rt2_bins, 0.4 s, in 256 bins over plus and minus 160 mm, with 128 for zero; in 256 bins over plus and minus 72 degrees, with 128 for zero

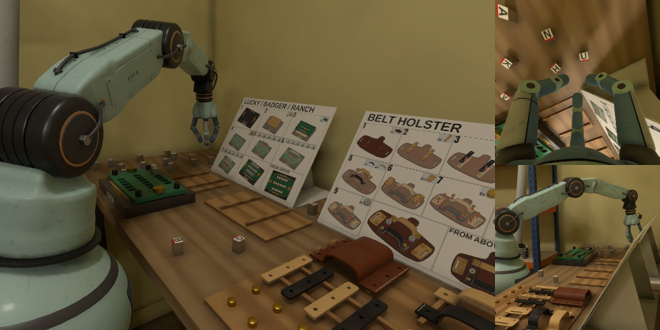R 512 478 107, 10 10 -99, 54 -84 -3, 31, tips 0 -24 146, 20 11 147, -20 12 146. Base. Camera -66 -531 337, 59 76 -27, 80 -60 3

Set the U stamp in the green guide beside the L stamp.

0 147 138 102 131 130 108 201 128 128 128 128 128 128 128 128 128 128 128 128
